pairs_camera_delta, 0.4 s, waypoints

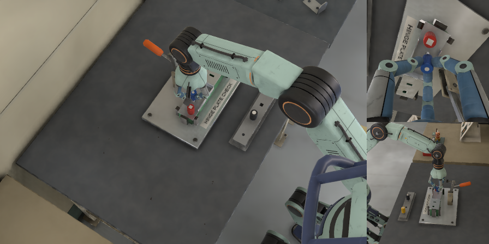R 29 -88 1371, 7 42 90, -81 -51 30, 16, tips 0 -17 145, 13 8 144, -13 8 144. Base. Camera 1314, -4 -42 -91

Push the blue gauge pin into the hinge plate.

position x=+0 y=+4 z=+10 rotation rx=+0.5 ry=-1.0 rz=+0.5 grip=-15 thumb thumb_x=+0 thumb_y=+14 thumb_z=-7 index index_x=-18 index_y=-10 index_z=-12 middle middle_x=+18 middle_y=-12 middle_z=-12 | base forward=-1 left=+0 turn_left=+0.0
